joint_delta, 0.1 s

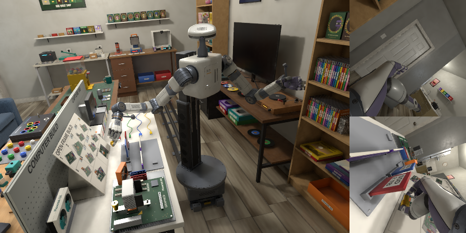R joints -44 8 99 101 76 -64 -73, -45 -723 61, -3 -52 -85, 93 -33 17, 17, tips 15 25 124, 15 68 125, 6 45 63, -10 43 56, -22 42 51. L joints 36 17 -17 99 87 -35 44, 621 32 352, -2 -98 17, -98 -1 -19, 96, tips 15 12 123, 21 -106 124, 4 -106 125, -13 -107 122, -28 -104 102. Torso joints 681. Base. Camera 1047 -1182 740, -68 60 -43, 69 72 -8

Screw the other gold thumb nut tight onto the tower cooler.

R521439505570373544642485t501513497i502487497m500500500r500500500l501500501 L500500500499500500500500
